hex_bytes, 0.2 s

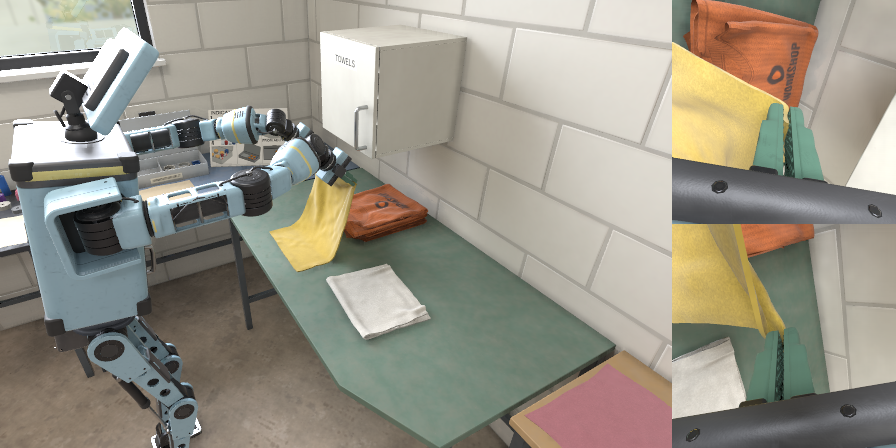R 47 636 1308, 63 70 35, 61 -72 34, 3. L -84 633 1548, 63 69 35, 61 -72 33, 4. Base. Camera 950, -1 52 85, 100 1 0

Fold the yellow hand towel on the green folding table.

800800800800800800FFF80A807808800800800FAE800800800
